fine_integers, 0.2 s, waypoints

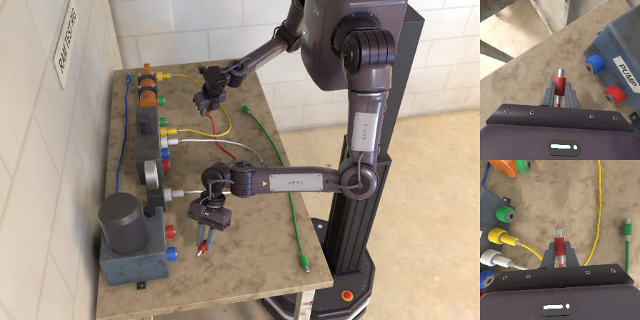R 420 -266 103, 16 -39 -91, -92 -39 0, 18. L 493 310 73, 26 34 -91, 79 -61 0, 18. Base. Camera 512 1066 1088, -12 -72 -68, -99 17 -1
41998,-26640,10340,23844,-15706,5232,1816,49309,30952,7346,-25971,-12723,-5733,1817,0,0,0

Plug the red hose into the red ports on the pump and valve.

42911,-23610,10594,25233,-13934,5453,17,48940,29803,7567,-26891,-11207,-5917,0,-11,3,0
